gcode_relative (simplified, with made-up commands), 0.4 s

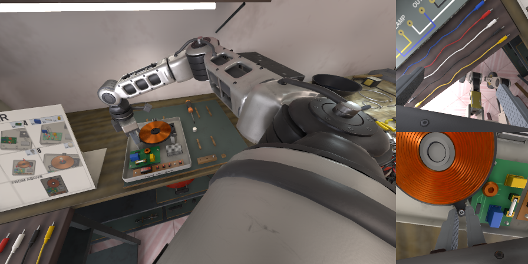R 516 -193 879, 0 0 -100, -97 26 0, 13. L 403 295 1081, 0 0 -100, 0 -100 0, 110. Base. Head -52 45. Camera 90 -64 1285, 44 -56 -71, -79 -62 0

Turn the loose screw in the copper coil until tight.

T1 G91 G1 X-0.1 Y-0.6 Z-4.2 A0.1 B0.1 C35.0 S12.8
